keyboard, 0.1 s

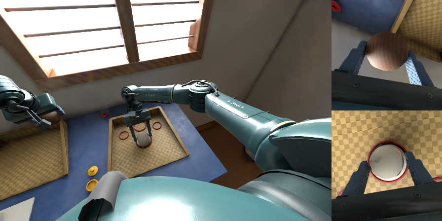R -109 498 321, 20 86 -47, -92 -1 -40, 62. L -445 351 314, -30 86 41, -80 1 -60, 65. Base. Camera 536, 0 71 70, 100 0 0

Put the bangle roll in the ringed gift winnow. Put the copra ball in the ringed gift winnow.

R> z7 L> x8
